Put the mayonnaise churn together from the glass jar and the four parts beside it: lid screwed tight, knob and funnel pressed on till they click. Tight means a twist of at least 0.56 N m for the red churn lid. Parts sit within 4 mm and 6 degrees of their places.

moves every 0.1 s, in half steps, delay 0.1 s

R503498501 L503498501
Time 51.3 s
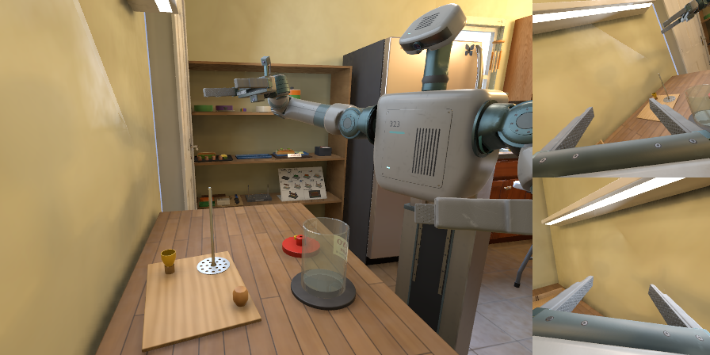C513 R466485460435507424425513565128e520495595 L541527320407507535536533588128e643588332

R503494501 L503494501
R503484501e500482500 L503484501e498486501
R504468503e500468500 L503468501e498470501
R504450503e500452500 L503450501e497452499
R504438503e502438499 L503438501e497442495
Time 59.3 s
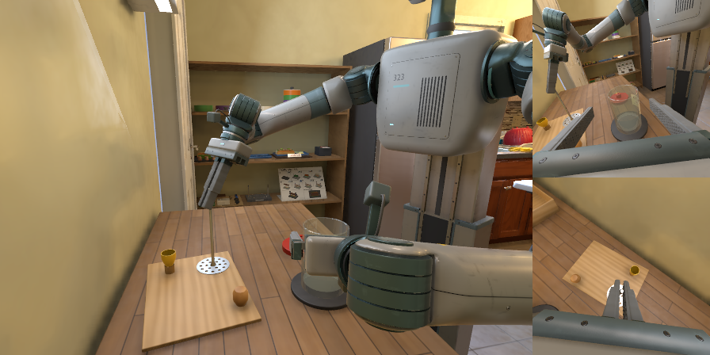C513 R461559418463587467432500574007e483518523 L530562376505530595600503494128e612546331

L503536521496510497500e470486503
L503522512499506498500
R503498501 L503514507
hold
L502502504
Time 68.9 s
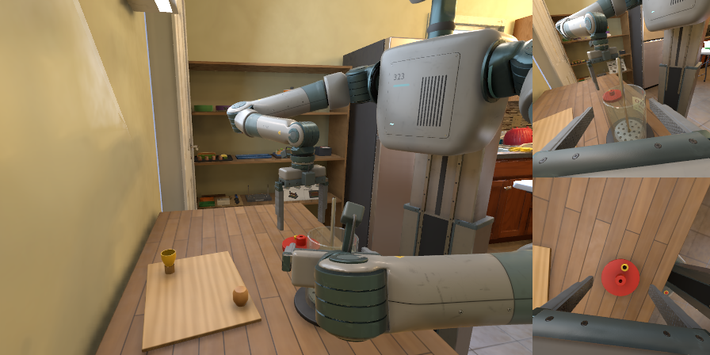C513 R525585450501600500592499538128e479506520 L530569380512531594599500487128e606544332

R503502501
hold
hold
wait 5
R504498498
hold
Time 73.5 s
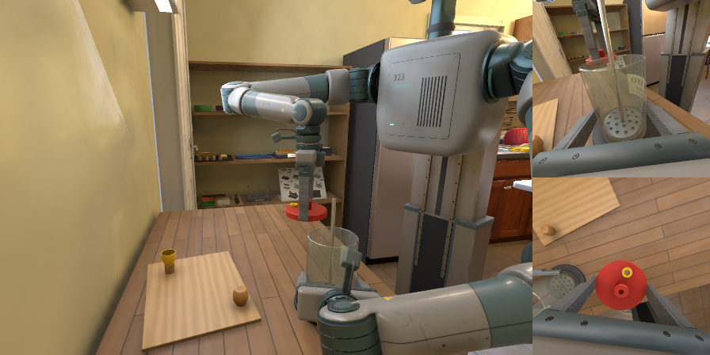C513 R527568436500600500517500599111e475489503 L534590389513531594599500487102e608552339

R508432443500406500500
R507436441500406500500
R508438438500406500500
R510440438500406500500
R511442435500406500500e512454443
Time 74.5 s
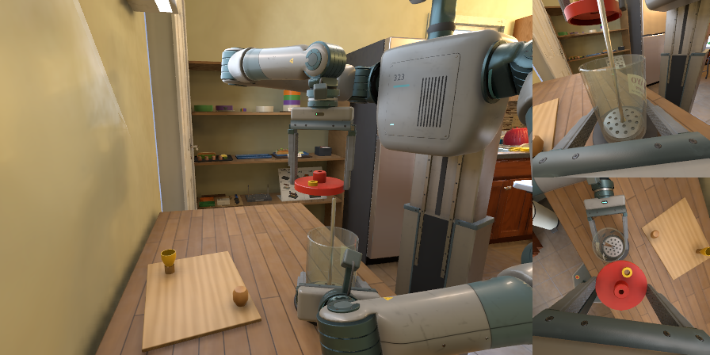C513 R530542408500600501405500531111e480469477 L534590389513531594599500487102e608553339

R513454398498410501500
R514470404498426501500
R512490419500446500500e530504434
R507508446498470501500e522508454
R503518470
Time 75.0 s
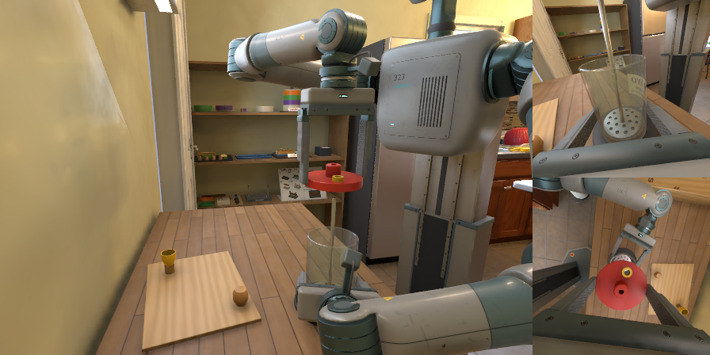C513 R533535387500600501403500476111e487466460 L534590389513531594599500487102e608553339

R501518488
R501514497
hold
hold
hold
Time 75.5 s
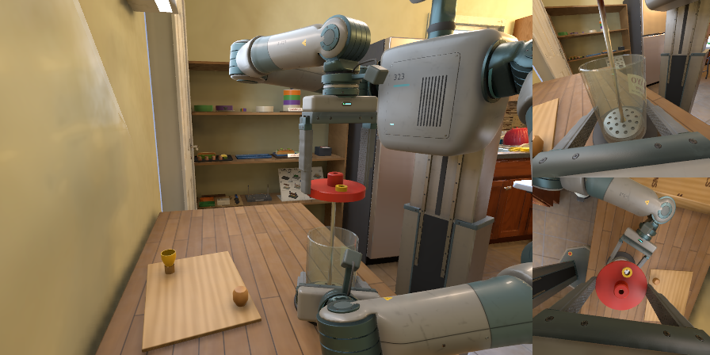C513 R533539384500600500404500473111e489468456 L534590389513531594599500487102e608552339

hold
R502498504
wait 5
R500498504
hold
hold
hold
R502514504
R503532505
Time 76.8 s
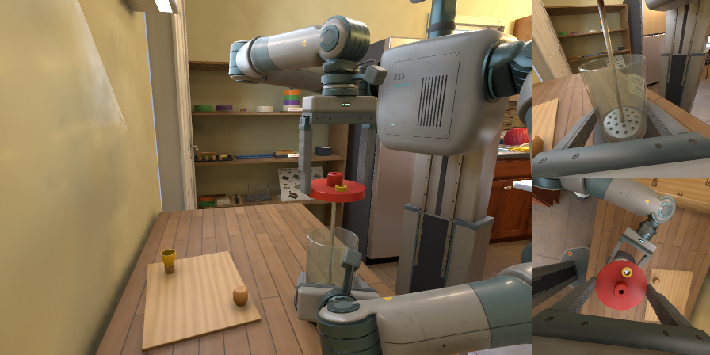C513 R533539385500600500404500473111e489468457 L534590389513531594599500487102e608552339

R502546508
R501548506
R502554504
R503564501
R504568503
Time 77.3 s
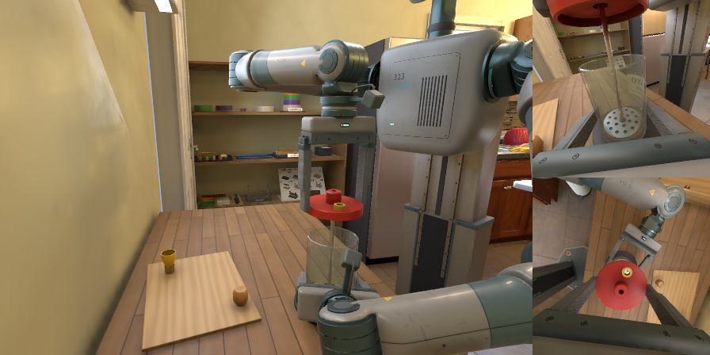C513 R533549385500600500404500473111e488474457 L534590389513531594599500487102e608552339

R502566504e500544500
R502554504e499532503
R502542504e503526496
R501526502e503518496
R503518501e499514503
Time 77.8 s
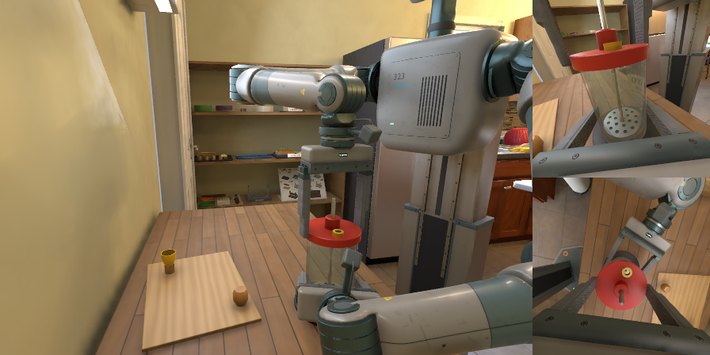C513 R533562385500600500404500473111e488482456 L534590389513531594599500487102e608552339

R502514504502500499500
hold
hold
hold
R501506502
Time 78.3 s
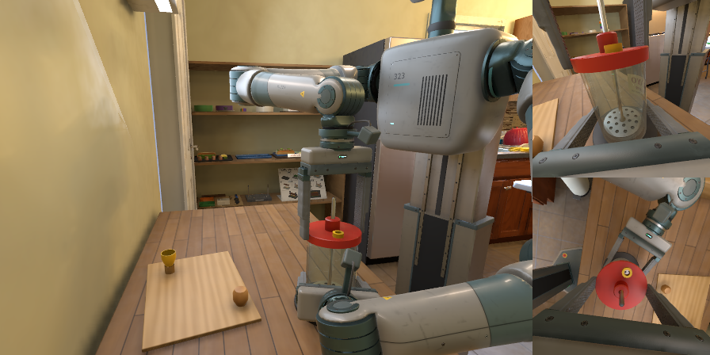C513 R533562385500600498404499473111e488483457 L534590389513531594599500487102e608552339

R503502501
R504500500
R506502499
R504502500
R504502503
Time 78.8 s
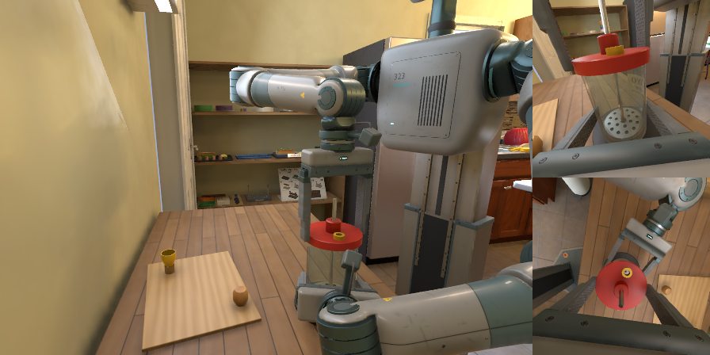C513 R534563385500600499404500473111e488484456 L534590389513530594599500486102e608552339

R504502505 L501498502498500501500
hold
hold
hold
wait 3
R504504503499516498500
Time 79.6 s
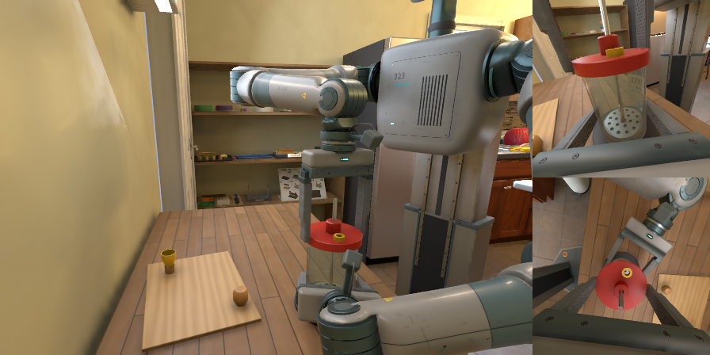C513 R533563384499600500404499473111e489483455 L534590388512530594599500487102e608552339

R504504503499534498500
R504502503499562498500
R504502503500584500500
R504502503500606500500e500508500
R504502503500622500500
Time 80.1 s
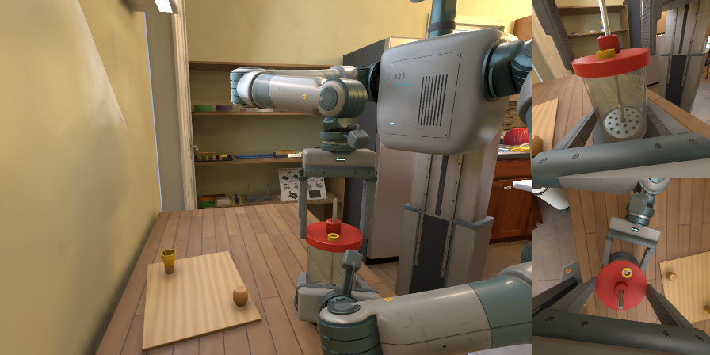C513 R533563384500600500400499510111e489484455 L534590388513531594599500487102e608552339

R504502503500632500500
R504502503500636500500
R504502503500636500500
R504502503500636500500e502514499
R504502503500636500500
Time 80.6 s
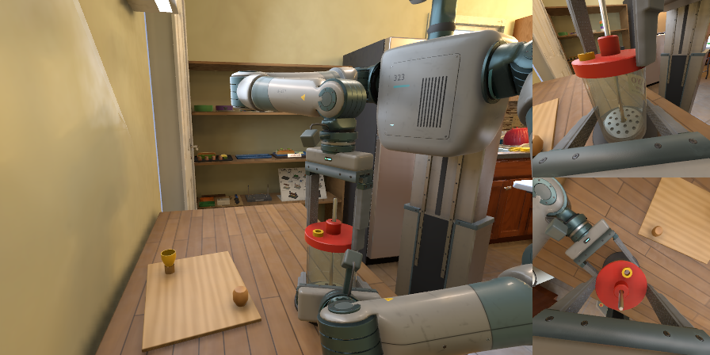C513 R533563384500600500452500588111e489487456 L534590388513531594599500487102e609553339

R504502503500638500500
R504500503500638500500
R504500503500636500500e502512499
R503500501501636502500
R503500501501636502500
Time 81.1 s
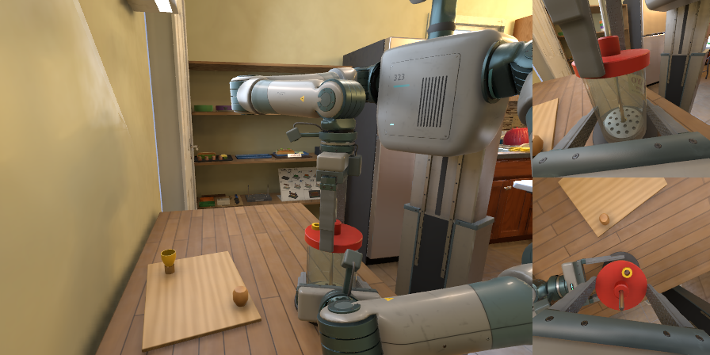C513 R533563385500600500549500587111e489489456 L534590388513531594599500487102e609553339

R503500501501638502500
R503500501501636502500
R503500501501636502500
R503500501501636502500e505514496
R503498501501638502500
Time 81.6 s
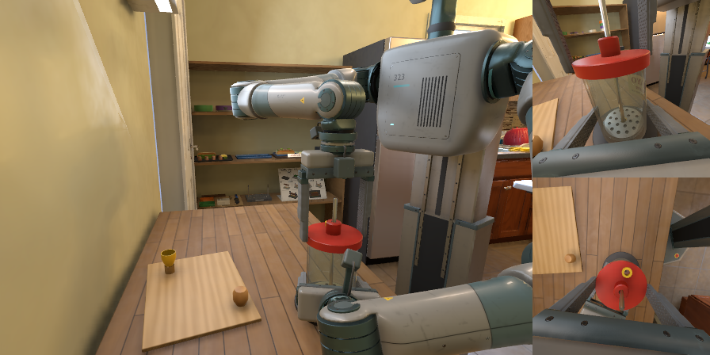C513 R534564385500600500600500506111e489493457 L534590388513531594599500487102e608552339

R503498501503636501500
R503498501503636501500
R503498501502636499500e504516498
R503498501502638499500
R501498502502638499500
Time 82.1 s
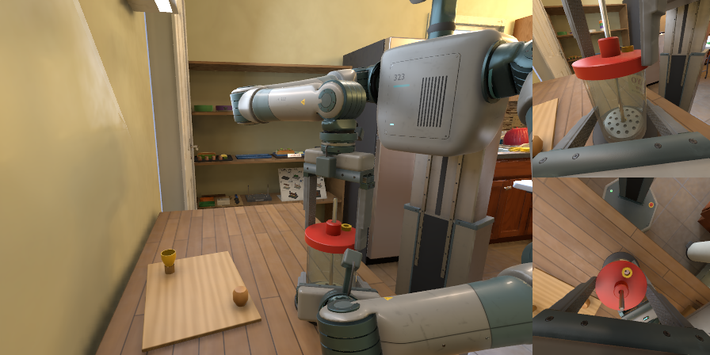C513 R534564385500600499558500419111e489496457 L534590388513531594599500486102e608552339

R501498502502636499500
R501498502502632499500
R501496502502618499500
R501496502502598499500e505514497
R501496502502572499500
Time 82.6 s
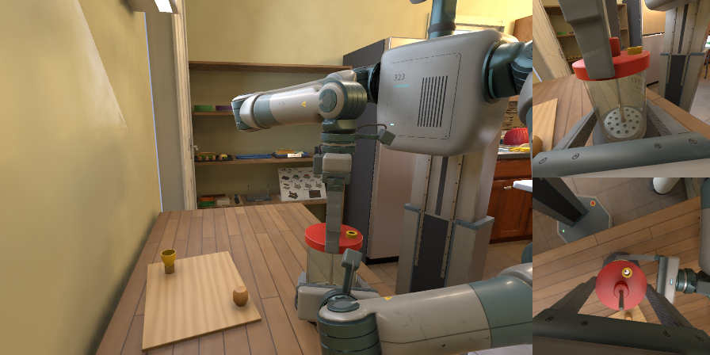C513 R534564384500600500466499406111e490501457 L534590388513531594599500486102e608552339

R501496502502548499500
R501496502502526499500
R501496502502512499517
hold
R502496504502500499500
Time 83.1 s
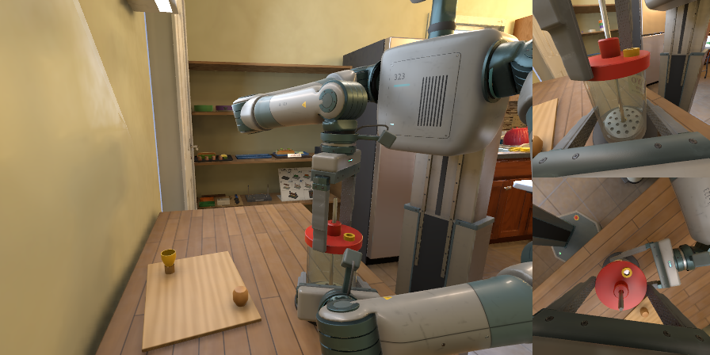C513 R534564384500600500441499419128e491502457 L534590388513531594599500486102e608552339

R502498504
R502498504500496500500
R502498504500476500500
R500498504500450500500
R500498504499416498500
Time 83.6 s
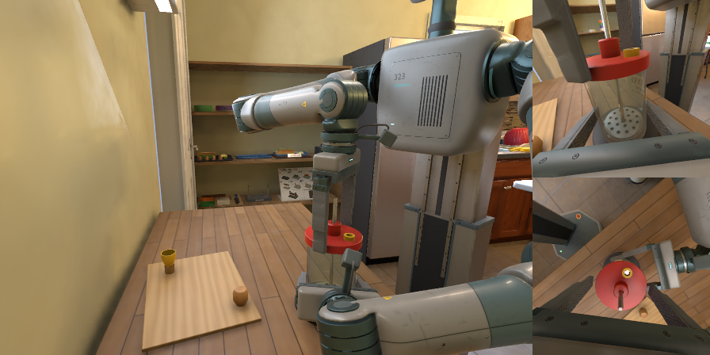C513 R534564384500600500447500415128e491502457 L534590388513531594599500486102e608552339

R499500503499390498500e496482500
R501500502499374498500
R501498502500368500500
R502496504500368500500
R500498504500368500500e496478500
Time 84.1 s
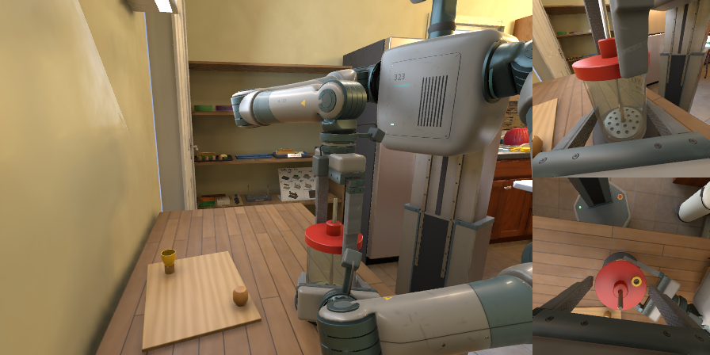C513 R534564384500600500528500404128e490498457 L534590388513531594599500486102e608552339

R500500504500368500500
R499498503499368498500
R502498504500368500500
R501498502499368498500
R501498502500366500500e497480499
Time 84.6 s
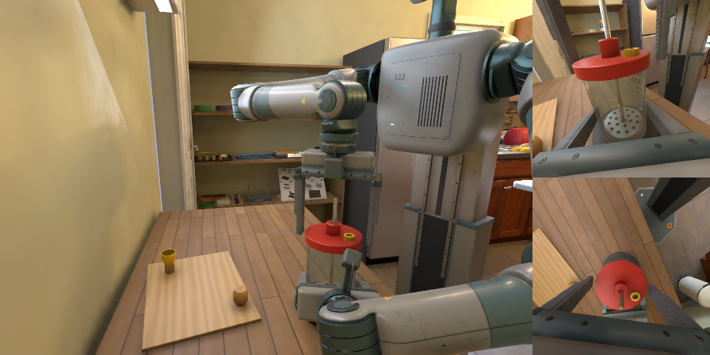C513 R534564384500600500596500471128e489494457 L534590388513531594599500486102e608552339

R499498503500366500500
R500498504500368500500
R502498504499368498500
R502496504499368498500
R501498502499368498500e499484498
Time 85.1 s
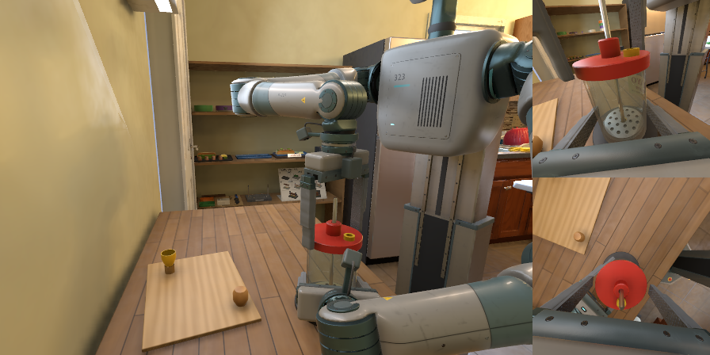C513 R534564384500600501576499565128e489491456 L534590388513531594599500486102e608552339

R501498502498368501500
R501498502498368501500
R502498504500366500500
R500498504500366500500
R500498504499366498500
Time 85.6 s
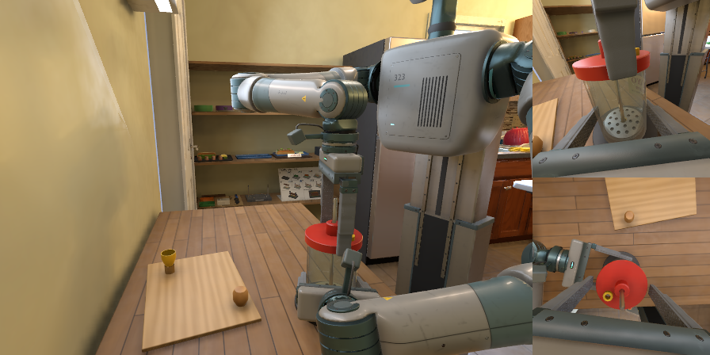C513 R534564384500600500497500600128e489488456 L534590388513531594599500486102e608552339

R500498504499368498500e498488501
R500498504499368498500
R501498502500368500500
R501498502500368500500
R501498502500370500500
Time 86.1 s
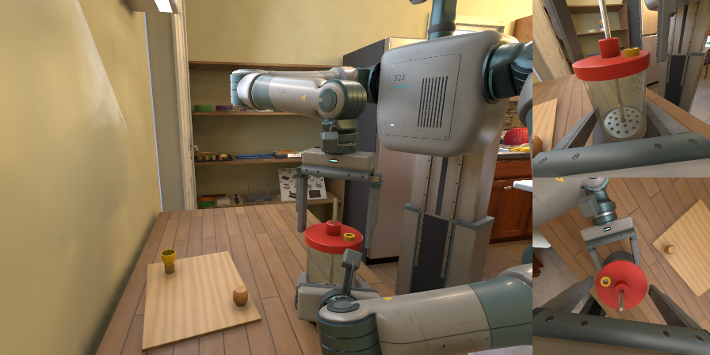C513 R534564384500600501410500543128e489485456 L534590388513531594599500486102e608553339

R500498504499384498500e500494500
R500498504499404498500
R500498504499432498500
R501500502500454500500
R501498502500476500500
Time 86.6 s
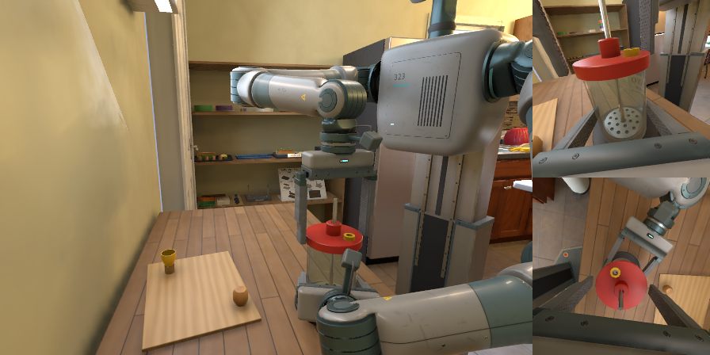C513 R534564385500600501404500470128e489484455 L534590388513531594599500486102e608552339

R501498502
hold
hold
R502498504498500501465
hold
